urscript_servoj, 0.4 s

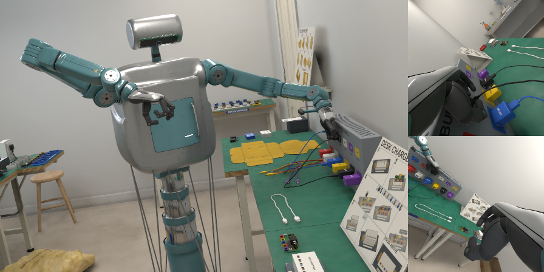R joints -23 130 27 133 77 -14 43, 424 -150 1171, 18 19 -97, 68 68 26, 18, tips 17 24 106, 17 70 108, 7 44 74. L joints -15 66 16 90 100 -40 -48, 448 515 967, 28 -2 -96, -88 40 -27, 13, tips 17 -27 106, 17 -67 108, 6 -43 74. Torso joints 379. Base. Camera 1900 -671 1424, -90 40 -20, 43 89 -15
servoj([-0.3954, 2.2749, 0.4731, 2.3128, 1.3359, -0.2385, 0.7540]) # right
rq_move(208) # right
set_thumb([0.017, 0.024, 0.106]) # right
set_index([0.017, 0.070, 0.108]) # right
set_middle([0.007, 0.044, 0.074]) # right
servoj([-0.2629, 1.1605, 0.2710, 1.5742, 1.7413, -0.6917, -0.8399]) # left
rq_move(220) # left
set_thumb([0.017, -0.027, 0.106]) # left
set_index([0.017, -0.067, 0.108]) # left
set_middle([0.006, -0.043, 0.074]) # left
set_torso([0.379])
set_base([0.000, 0.000, 0.0000])

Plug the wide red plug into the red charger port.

servoj([-0.3946, 2.2747, 0.4725, 2.3131, 1.3364, -0.2384, 0.7534]) # right
rq_move(206) # right
set_thumb([0.016, 0.024, 0.106]) # right
servoj([-0.5966, 1.1652, 0.5384, 1.9546, 1.3789, -0.6569, -0.4399]) # left
set_index([0.017, -0.066, 0.107]) # left
set_middle([0.006, -0.044, 0.074]) # left
